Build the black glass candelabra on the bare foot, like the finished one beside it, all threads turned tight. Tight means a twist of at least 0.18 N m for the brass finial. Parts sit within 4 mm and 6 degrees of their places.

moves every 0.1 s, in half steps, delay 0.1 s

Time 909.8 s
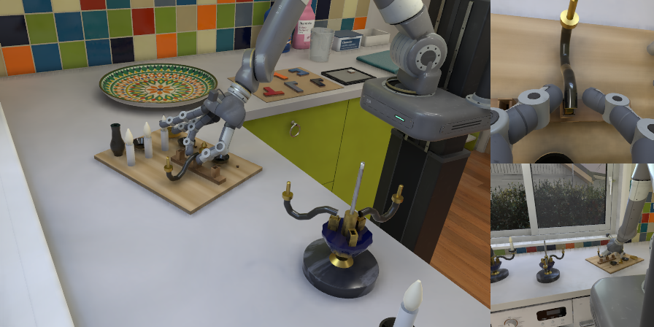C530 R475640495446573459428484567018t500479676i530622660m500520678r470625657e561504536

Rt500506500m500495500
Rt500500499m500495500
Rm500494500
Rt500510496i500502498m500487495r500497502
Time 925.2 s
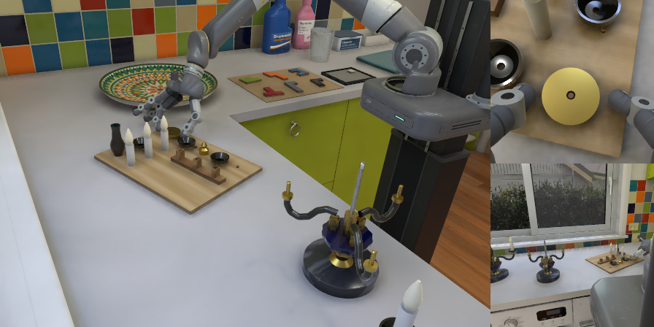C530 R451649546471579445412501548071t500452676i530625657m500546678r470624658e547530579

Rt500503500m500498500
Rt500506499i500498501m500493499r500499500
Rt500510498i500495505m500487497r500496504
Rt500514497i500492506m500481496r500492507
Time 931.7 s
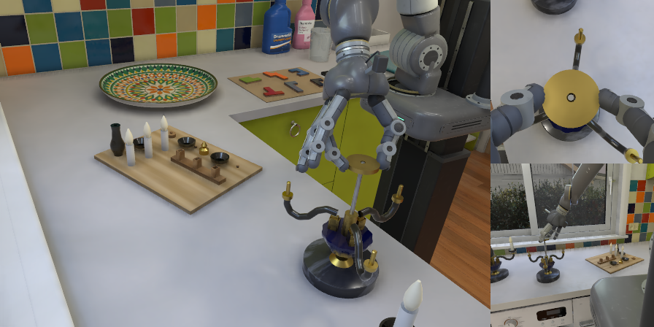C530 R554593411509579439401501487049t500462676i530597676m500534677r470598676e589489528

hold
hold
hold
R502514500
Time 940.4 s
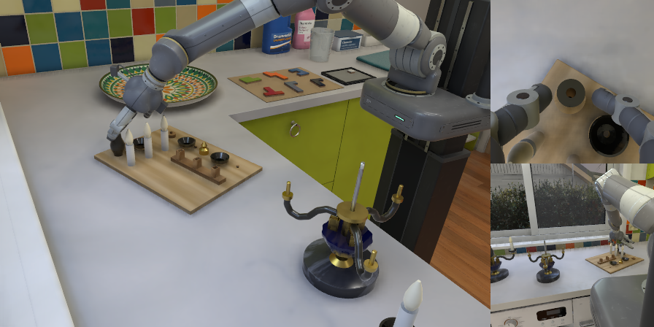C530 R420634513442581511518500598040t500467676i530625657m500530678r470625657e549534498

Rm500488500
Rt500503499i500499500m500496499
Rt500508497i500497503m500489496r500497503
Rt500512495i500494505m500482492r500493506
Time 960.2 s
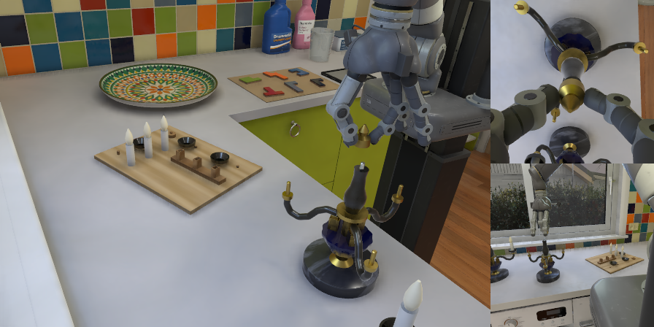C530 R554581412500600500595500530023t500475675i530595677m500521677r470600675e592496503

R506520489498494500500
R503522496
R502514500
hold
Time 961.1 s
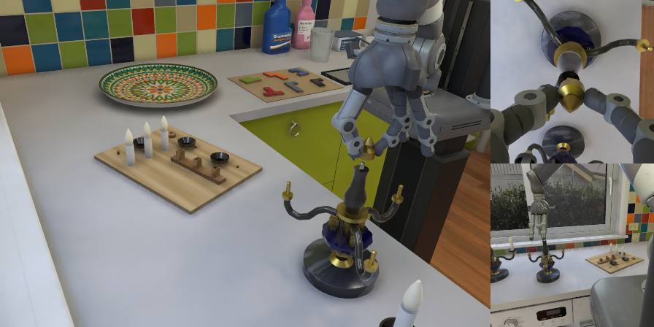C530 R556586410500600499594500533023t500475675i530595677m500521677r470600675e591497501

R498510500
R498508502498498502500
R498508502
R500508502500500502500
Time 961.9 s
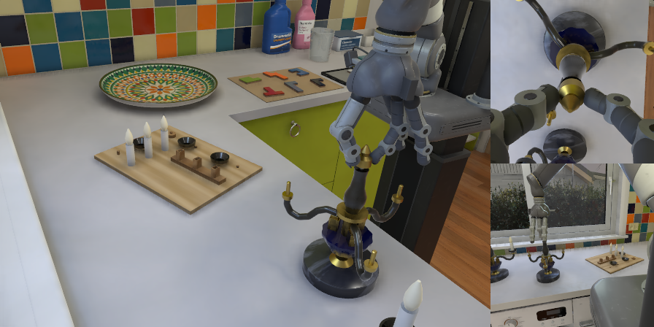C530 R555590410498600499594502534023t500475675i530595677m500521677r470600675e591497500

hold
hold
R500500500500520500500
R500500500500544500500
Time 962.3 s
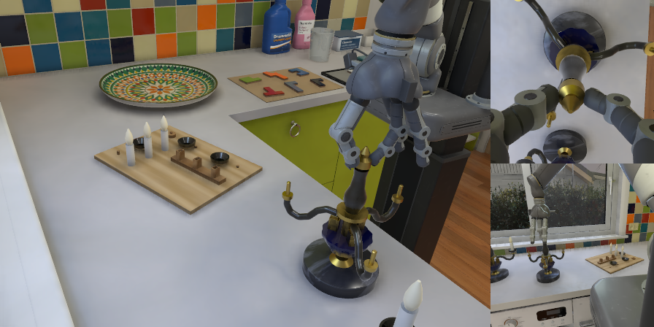C530 R555591410498600499595503532022t500475675i530595677m500521677r470600675e591498500

R500500500500570500500
R500502502500592500500
R500502502500600500500
R500500502500602500500
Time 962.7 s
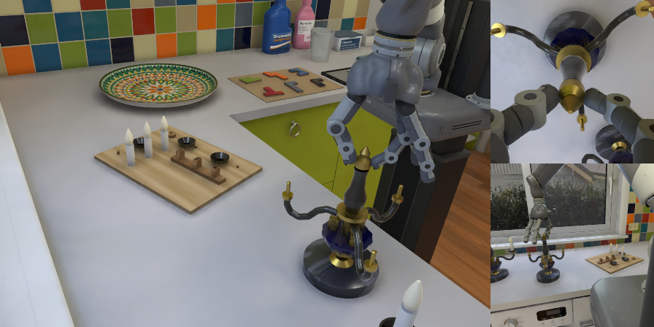C530 R555591410497600500597503474022t500475675i530595677m500521677r470600675e593498499

R502500502500602500500
R502502502500602500500
R502502502500602500500
R502500502500604498500
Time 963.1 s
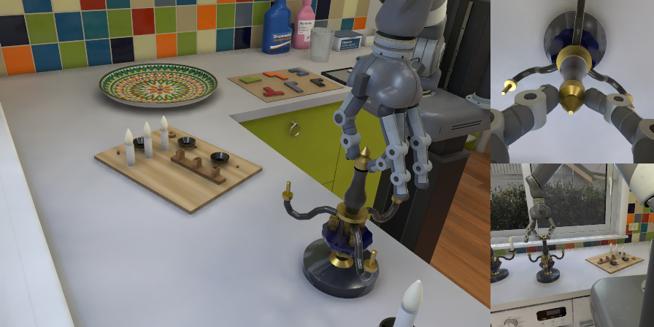C530 R555591410498600502550503414022t500476675i530595677m500521677r470600675e596498496

R502500500500608498500
R502502500500606500500e520502485
R502500500500606500500
R502500500500606500500
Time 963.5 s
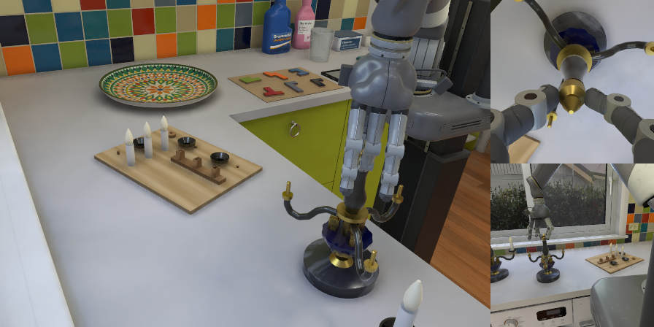C530 R554591410500600503472503404023t500476675i530595677m500521677r470600675e599499493

R502500500500606500500
R502500500500606500500
R502500500500606500500
R502500500500602500500t500508498m500486495r500499500
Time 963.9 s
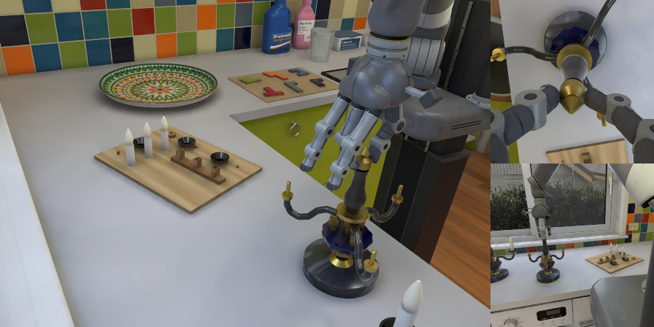C530 R554591410502600502411503455022t500476675i530595677m500521677r470600675e602499491

R502500500500600500500
R502500498500602502500
R502500498500602502500r500497501
R500500500500600500500
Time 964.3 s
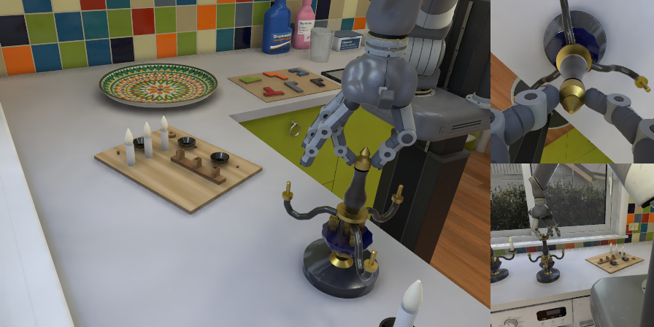C530 R555591410503600500405502532022t500476675i530595677m500521677r470598675e606499490

R500500500500600500500
R500500500500602500500e528504490
R500500500500602502500
R500502500500600502500
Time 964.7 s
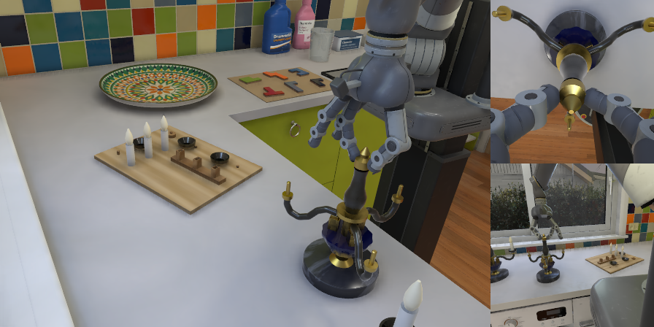C530 R555591410502600498455503589022t500476675i530595677m500521677r470596676e611500488

R498502500500602500500
R498500500500604500500
R500500500502606500500
R500500500502606500500
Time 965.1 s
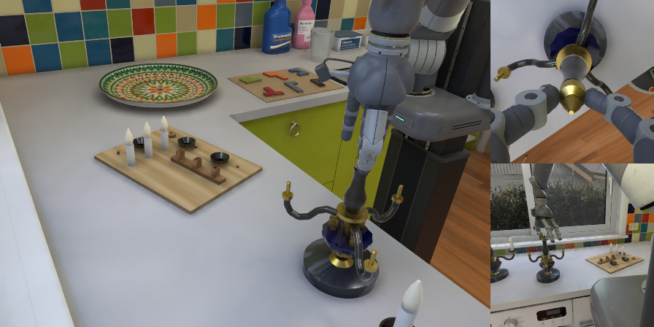C530 R555591410500600497532503595022t500476675i530595677m500521677r470596676e617501486

R498502500500592500500
R498500502500552500500
hold
hold
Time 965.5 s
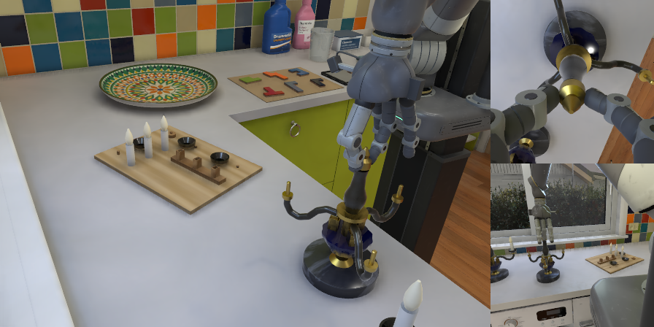C530 R555591410499600497576502565022t500476675i530595677m500521677r470596676e622503483

hold
R500500502500500500500t500505499m500491497r500499500
Rt500501500m500498500r500499500
Rt500499500m500501500r500501500
R498502502t500498500m500502500r500501500
Rt500497500m500503500
R500500500500498500500t500496500m500504500
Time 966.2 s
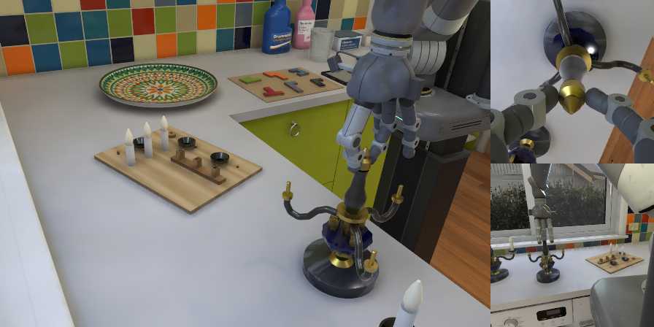C530 R555591410499600498576503565026t500474676i530595677m500523678r470596676e622503483

R502498500500480500500
R500500500500458500500i500513493r500513493
R498500502500428500500i500517491m500502500r500517490
R500500500500404500500t500499500i500519489r500520487
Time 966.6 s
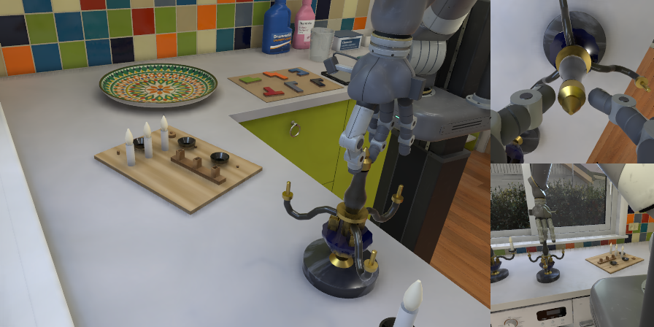C530 R555591410499600498565502576033t500471676i530597676m500527678r470598675e620502483

R500500500500396500500i500515490r500516489
R500500500500394500500i500509493r500512491
R500500500500396500500i500506495r500508494
R500500500500398500500i500505496
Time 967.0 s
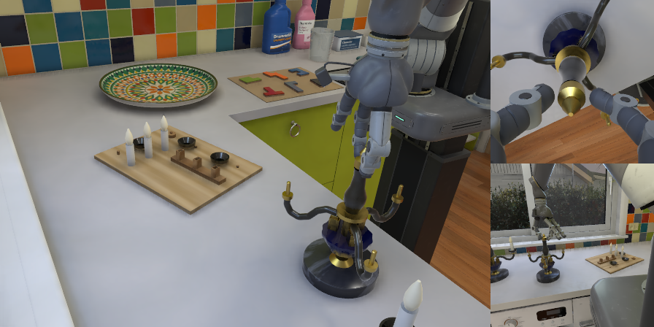C530 R555591410501600498493502600035t500470676i530618663m500528678r470620661e614500487

R500500500500398498500r500502498
R500500500500398498500i500505496
R500500500498400500500i500504496
R500500500498400500500r500501499
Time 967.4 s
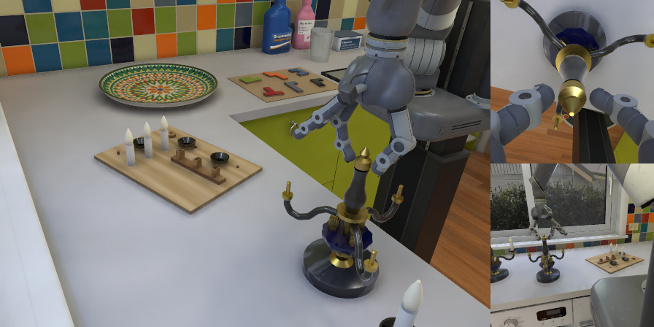C530 R555591410503600500424502565035t500470676i530622660m500528678r470624658e608500489

R500500502500398500500i500503497
R500500500500400500500e488502502
R500500500500398500500i500503497
R500500500500394500500i500504496
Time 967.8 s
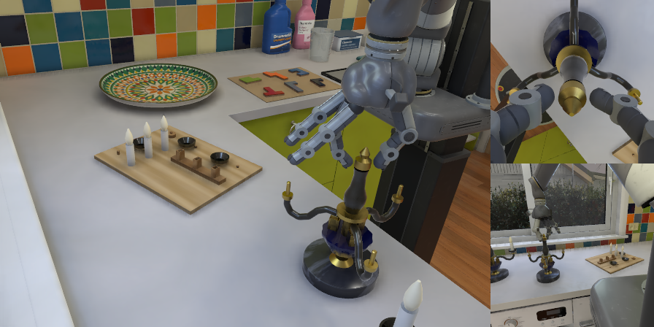C530 R555591410502600501400502494035t500470676i530622660m500528678r470624657e605499491

R500500500500394498500
R500502500500396498500
R500502500500394500500
R502500502500394500500
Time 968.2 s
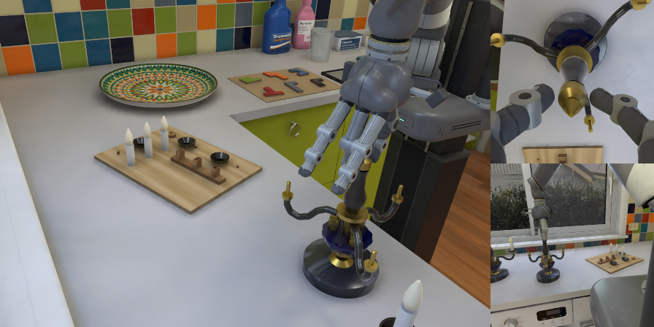C530 R555592410502600503436503423035t500470676i530621660m500528678r470624657e601499492

R500500502500394500500
R500500500500394500500
R500500500500394500500
R500500502500394500500
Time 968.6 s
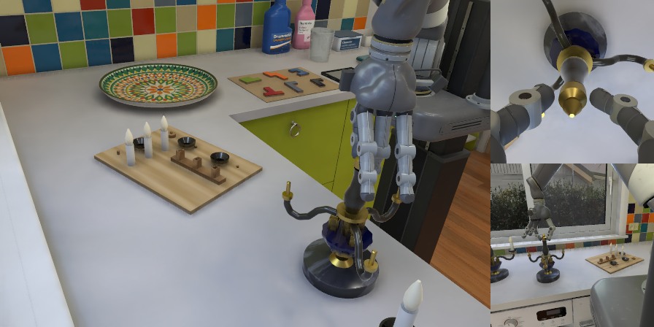C530 R555592410499600503513503401035t500470676i530621660m500528678r470624657e597499494

R500500502500396500500
R500500500500398500500
R500502500500398500500e493496509
R500502500500400500500
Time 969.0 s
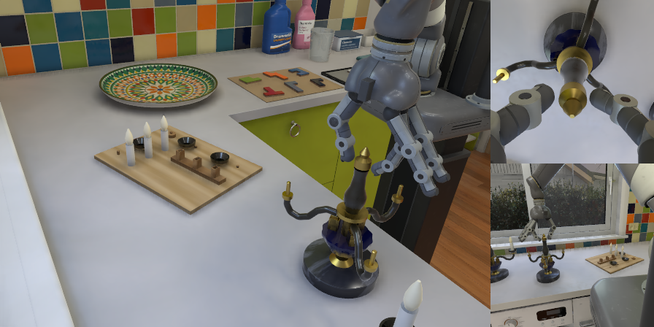C530 R555592410498600501580503441035t500470676i530621660m500528678r470624657e594498497

R502500500500400500500t500505500i500504497m500496500
R498500502500400500500
R498500502500416500500t500505500m500496500
R500500500500454500500t500505500m500496500
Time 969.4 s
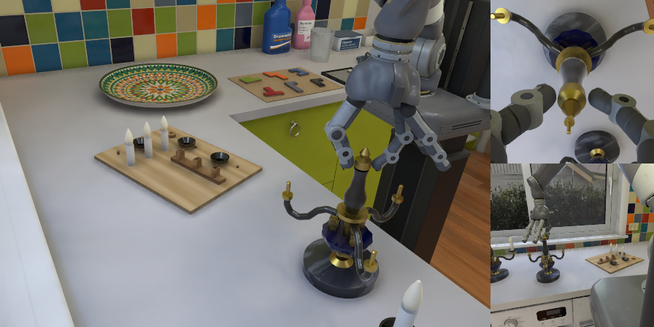C530 R555592410497600499599503514030t500472676i530623658m500526678r470624657e592498500

Rm500496500
Rt500503499i500499501m500497499r500499501
R500500500500510500500t500506498i500495505m500492497r500494505
R500500500500528500500t500509496i500493506m500486495r500493506
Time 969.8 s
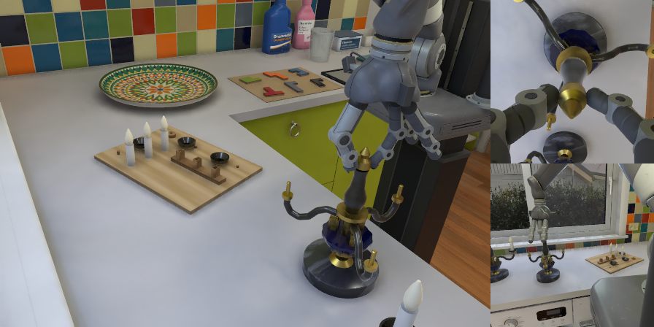C530 R555592410498600499594503534025t500475676i530625657m500523678r470624657e590498500

R500500500500550500500i500493506r500492506
R500498500500576500500t500510497i500490508m500486496r500492506
R500498500500596500500t500509497i500493505r500492506
R500498500500602500500i500494504r500492505
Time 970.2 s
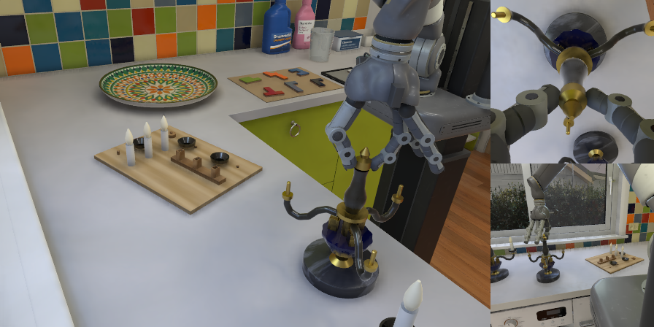C530 R555592410497600500600503497023t500477675i530615665m500522677r470616664e592498499

R500498500500602500500m500486495r500492505
R500500500500600500500i500496502r500492505
R500500500500602500500i500495503r500492505
R500498500500604500500i500494503r500492505
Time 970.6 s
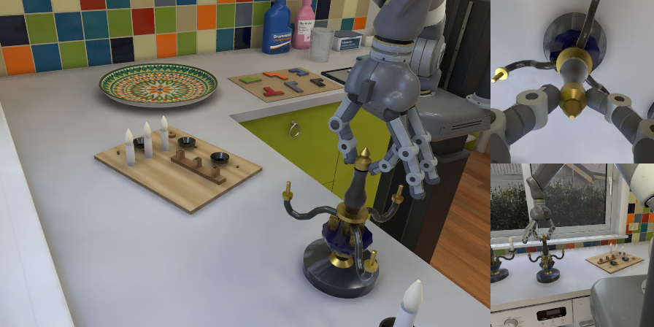C530 R555592410498600502569502428022t500477675i530608670m500522678r470606670e595498496

R500500500500606500500i500494503r500492504
R500500500500606502500
R500498500500606500500i500495502e520502485
R498498500500606500500i500495502r500497501
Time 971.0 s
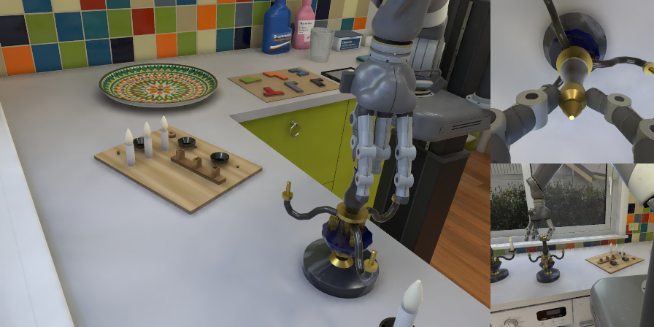C530 R555592410499600502495502400022t500477675i530601673m500522678r470597675e598499494

R498500500500606500500
R500500502500606500500i500496502
R500500502500606500500
R500500502500604500500
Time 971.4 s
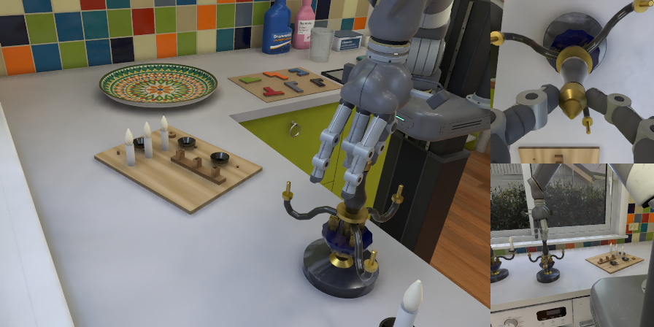C530 R555592410502600502424502435022t500476675i530596675m500522677r470594676e602499492

R500498502500602500500
R500498502500602500500
R500500502500602500500
R500500502500600500500
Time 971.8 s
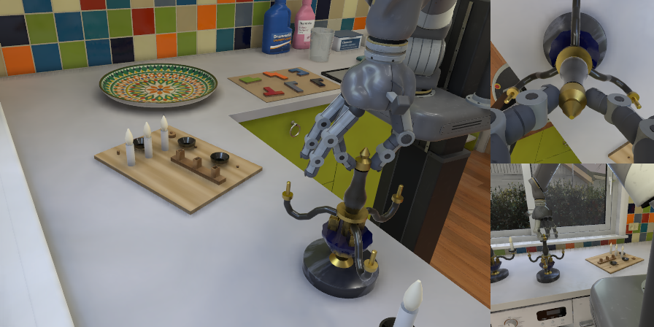C530 R555592410502600500400502509022t500476675i530594676m500522677r470594676e605499490

R500498502500600500500
R500500502500602500500
R500500502500602500500e528504488
R500498502500602500500
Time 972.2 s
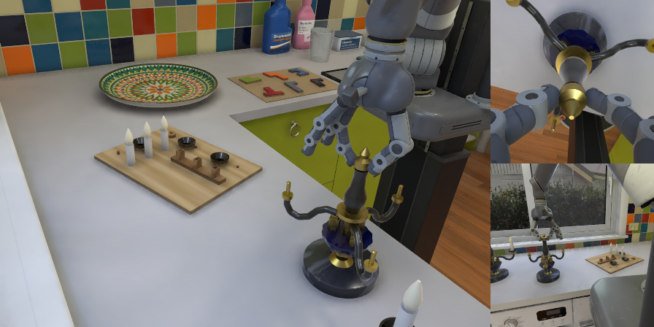C530 R555593410502600499435503576022t500476675i530594677m500522677r470594676e609499489

R502500502500600500500
R502500502500602500500
R502498500500604500500
R502500500500606500500
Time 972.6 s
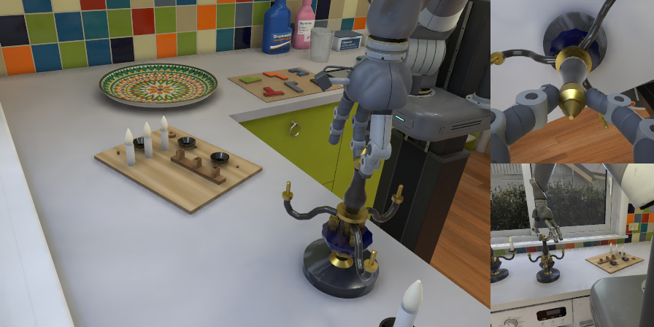C530 R555593410501600497508503600022t500476675i530594677m500522677r470594676e616501486

R502500500500608500500
R500498500500582500500
R500500500500538500500
hold
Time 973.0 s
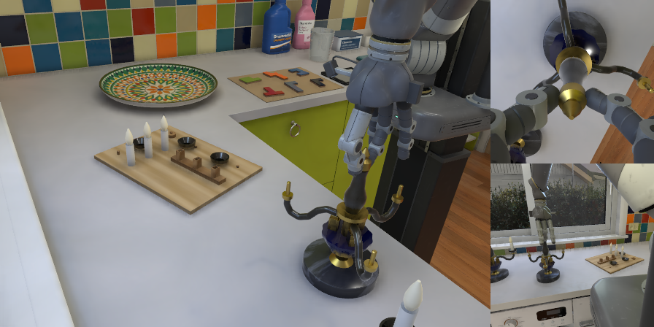C530 R555593410499600498574503568022t500476675i530594677m500522677r470594676e622503482

hold
R500498500500500500500t500507498m500490497
Rt500502499m500497499
Rt500499500m500501500
Rt500498500m500502500
Rt500497500m500503500
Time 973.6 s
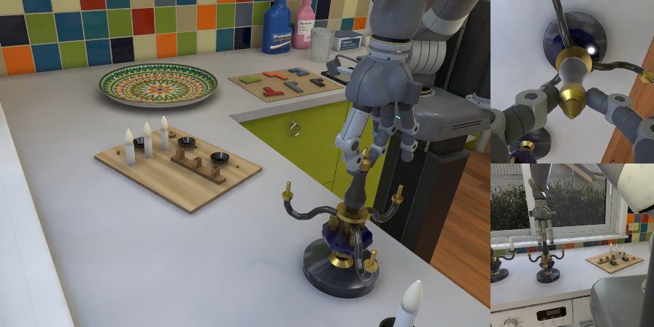C530 R555592410499600497577503564025t500475676i530594677m500523678r470594676e622503482

R500500500500498500500t500496500m500504500
R500500500500480500500
R500500502500456500500t500497500i500514493r500514493
R500500502500428500500t500498500i500517491r500517491
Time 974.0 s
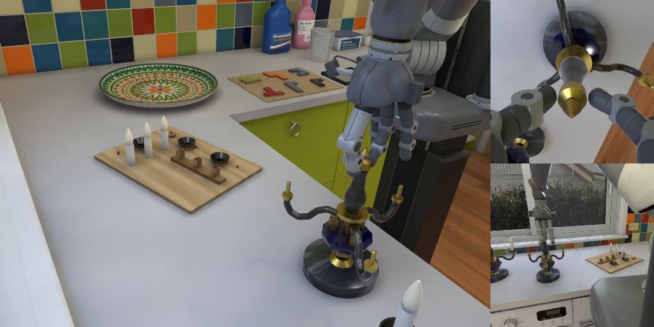C530 R555593410499600497569503572032t500471676i530595676m500527678r470594676e621503482

R500500502500406500500t500498500i500517490m500501500r500517490
R498500500500396500500i500515489r500516489
R500498500500394500500i500514489r500514489
R500500500500396500500i500511491r500511491
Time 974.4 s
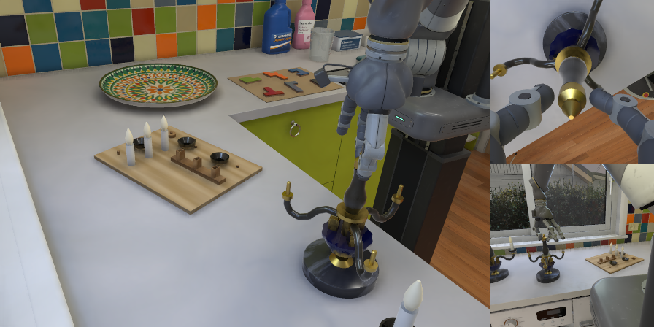C530 R555593410501600498504502600035t500470676i530615665m500528678r470616664e616501486

R500500500500398500500
R500500500500398500500i500503497
R500498500498398498500i500502499r500502499
R500498500500398498500
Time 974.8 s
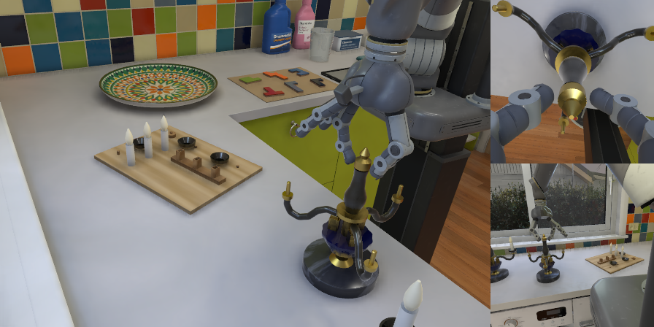C530 R555593410502600499432502573036t500469676i530624657m500528678r470624657e610500488

R500500502500400500500
R500502500500400500500
R500500500500400500500e487500504
R500498500500398500500
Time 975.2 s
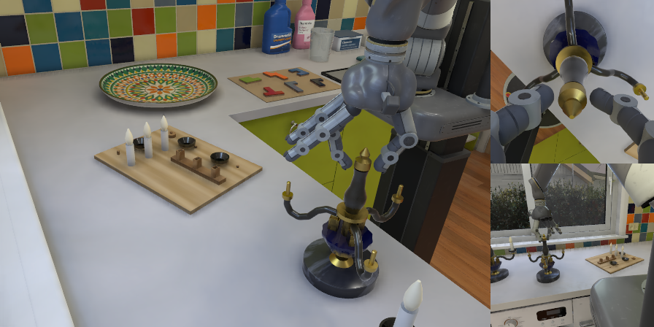C530 R555593410502600501400502504036t500469676i530625657m500528678r470625657e605499490

R500500500500396500500
R500500500500394498500
R500500502500394498500
R500500500500394500500
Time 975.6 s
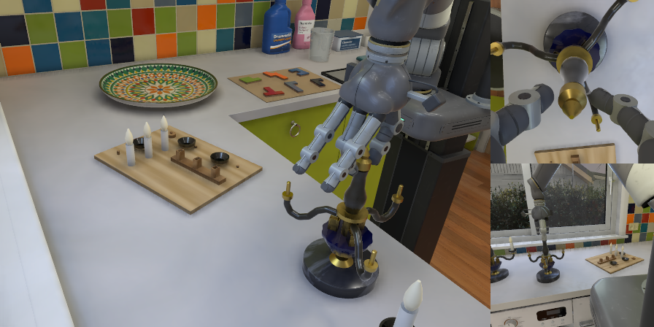C530 R555593410502600503428503431036t500469676i530625657m500528678r470625657e601499491

R500498500500394500500
R500498500500394500500
R500500502500394500500
R500500502500396500500
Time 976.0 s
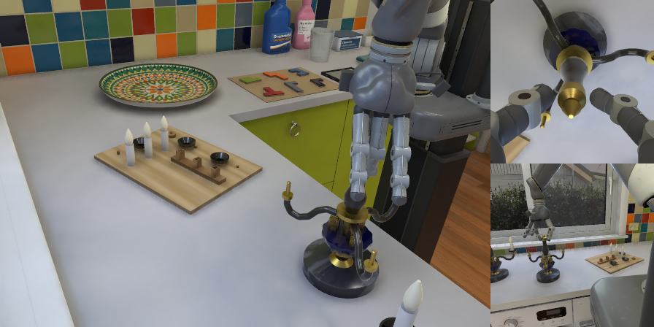C530 R555592410499600503501503400036t500469676i530625657m500528678r470625657e598499494

R500500500500398500500
R500500500500398500500
R500500500500398498500e493498509
R500500502500400500500
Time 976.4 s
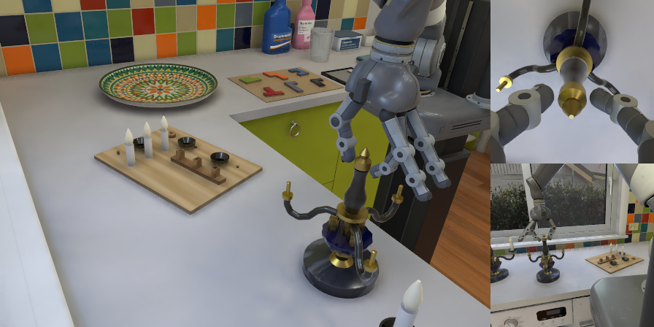C530 R555592410498600501573503431036t500469676i530625657m500528678r470625657e595498497

R502500502500400500500
R500500500500400500500t500505500m500495500
R498500500500400500500
R500500500500412500500
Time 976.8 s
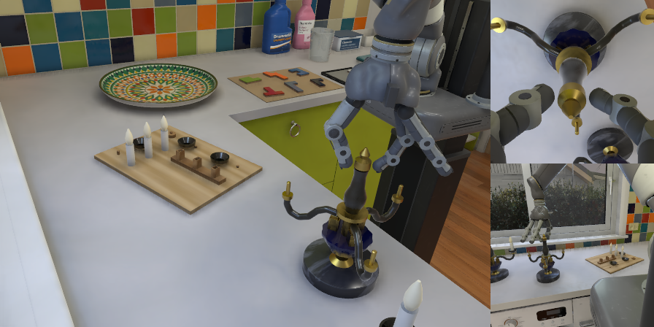C530 R555592410497600499600503502032t500471676i530625657m500526678r470625657e592498499

R500500500500450500500t500505500m500495500
Rt500501500m500499500
R500500500t500504499i500498501m500494498r500498502
R500500502500508500500t500506498i500495504m500489496r500494505
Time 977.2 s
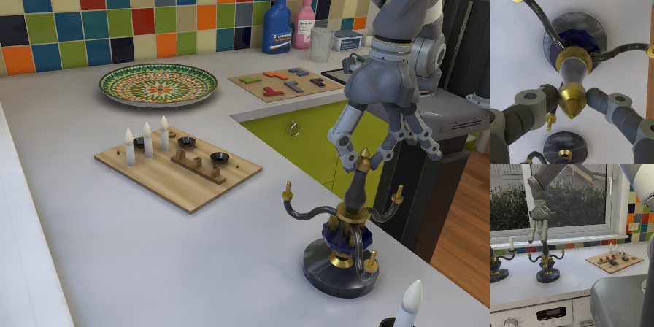C530 R555593410498600499594503533025t500475676i530625657m500523678r470625657e590498500

R500500502500526500500t500509497i500491507m500485495r500491508
R500498500500548500500i500492506m500487495r500492507
R500498500500574500500t500509497i500494504m500486495r500492506
R500498500500594500500i500498502r500492506
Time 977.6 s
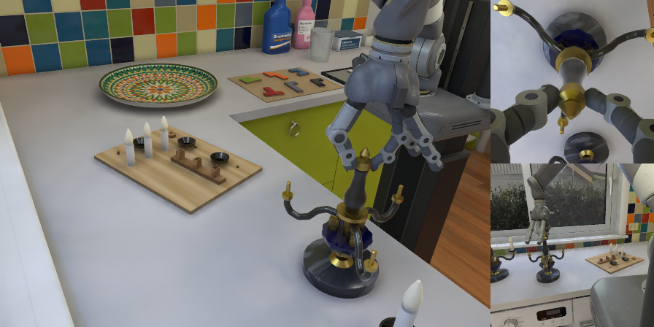C530 R555593410498600499600502507021t500476675i530610669m500521677r470617664e591498500

R500498500500602500500r500493505
R500498500500602500500i500502499
R500498500500600500500
R498498500500602500500
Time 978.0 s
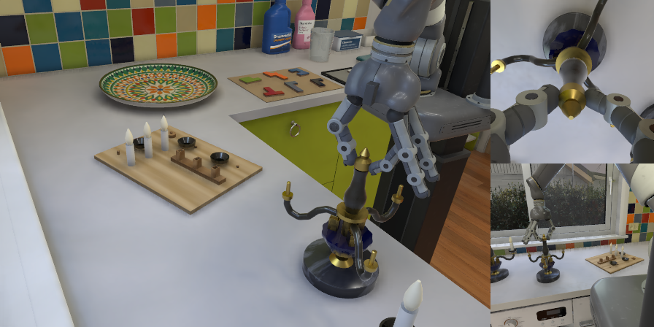C530 R555593410498600501576502435021t500476675i530609670m500521677r470607671e594498497

R498500502500604500500
R500500502500606500500
R500498502500606500500
R498498502500606500500e520504485
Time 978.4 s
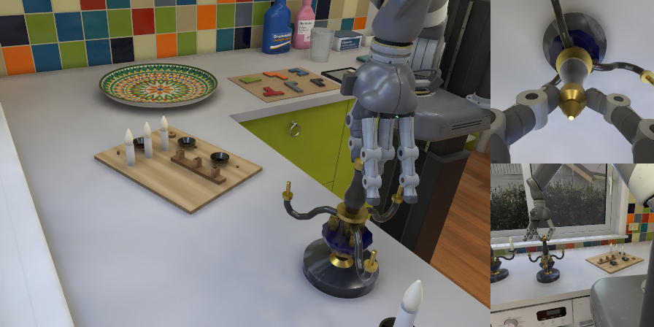C530 R555593410499600502506502400021t500477675i530607671m500521677r470606671e597499495

R500498502502606500500
R500498502502606500500
R500500502500606500500
R500498502500606500500
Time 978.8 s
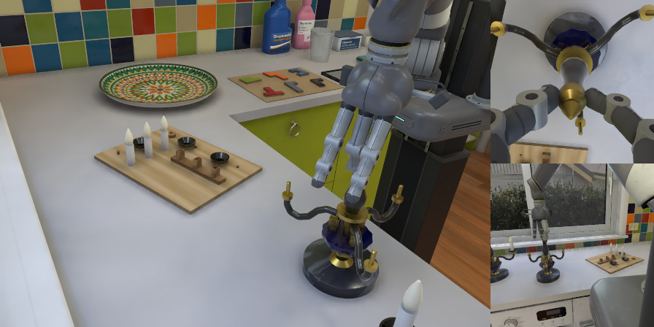C530 R555593410502600503432503427021t500477675i530607671m500521677r470606671e601500492

R500498502500604500500
R500500502500602500500
R500498502500602500500
R500498502500602500500
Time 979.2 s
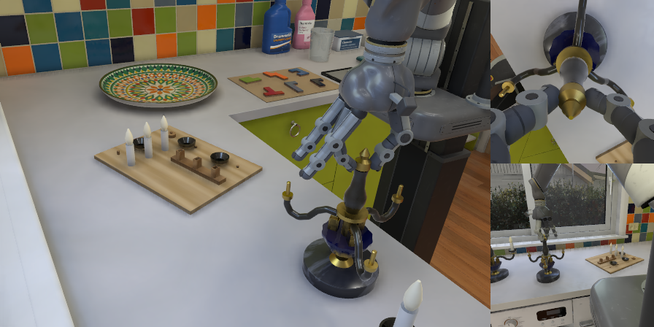C530 R555593410503600501400503498021t500477675i530607671m500521677r470606671e604500490

R502500502500600500500
R502498502500600500500
R502498502500602500500
R502500502500602500500
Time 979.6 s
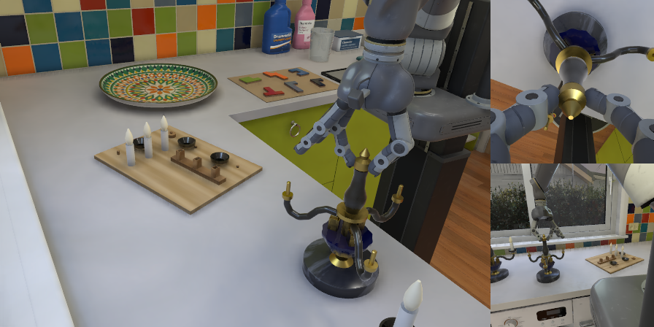C530 R554593410503600499428503569021t500477675i530607671m500521677r470606671e608499489

R502500500500602500500e528506486
R500498500502602500500
R502498500502602500500
R502500500500602500500
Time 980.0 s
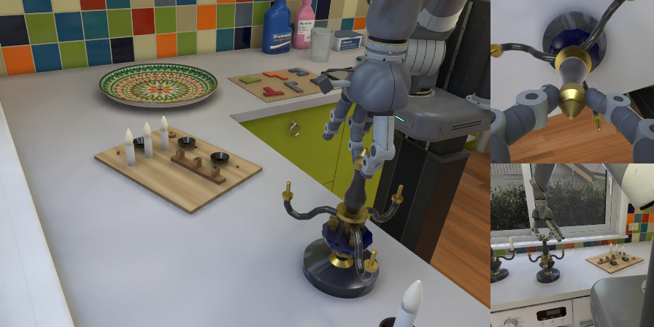C530 R555593410501600498498502600021t500477675i530607671m500521677r470606671e614501487

R500500500500606500500
R500500500500606500500
R500498500500586502500
R500498500500544502500
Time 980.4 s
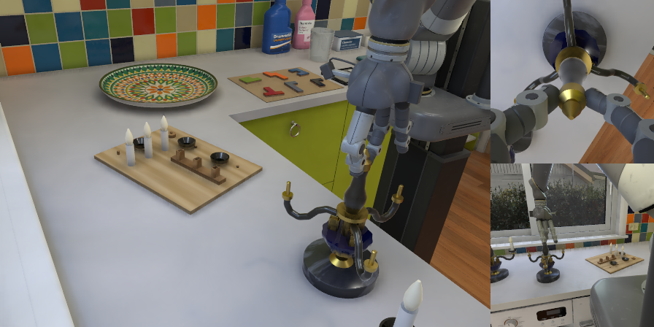C530 R555593410499600497569502572021t500477675i530607671m500521677r470606671e620503483

hold
hold
Rt500507498m500489497r500501499
R500500500500500500500t500503499i500501500m500496499r500501500
Rt500499500m500501500
